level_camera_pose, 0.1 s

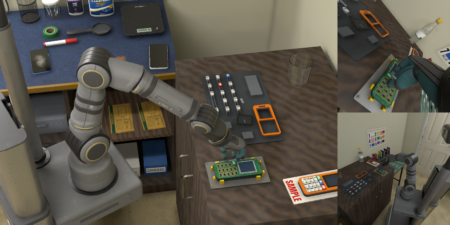R 167 1258 1074, -9 100 -1, 99 9 14, 6, tips 13 26 104, 13 53 105, 6 37 62. Base. Camera 1305, -1 70 71, 100 1 0
R542814519491600499599509514006t500500500i500500500m500500500 B500500500

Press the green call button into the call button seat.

R541815518488599498598512514006i500501500m500499501
